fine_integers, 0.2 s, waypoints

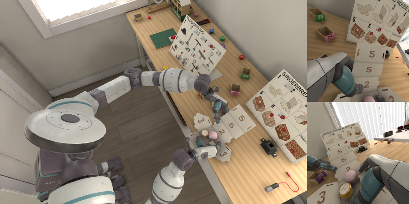R 746 -66 781, 47 60 -65, 79 -61 2, 65, tips 21 0 153, 21 116 154, 9 54 93. L 861 15 817, -27 -77 -58, -86 -8 51, 37, tips 21 -34 153, 30 -96 155, 6 -86 154. Base. Camera 392 -378 1915, 11 52 -85, 94 -34 -9
74640,-6640,78110,-22954,-11440,-10785,6532,2110,-48,15279,2147,11620,15431,874,5429,9272,86107,1528,81712,18029,-12813,3153,3654,2148,-3387,15347,2956,-9571,15473,590,-8591,15437,0,0,0

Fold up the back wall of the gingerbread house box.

74681,-6472,77506,-22841,-11273,-10734,6569,2085,-102,15286,2197,11649,15482,845,5358,9252,84813,980,81397,18014,-13365,3745,3276,2145,-3787,15346,2959,-9514,15471,593,-8559,15455,-2,22,-1
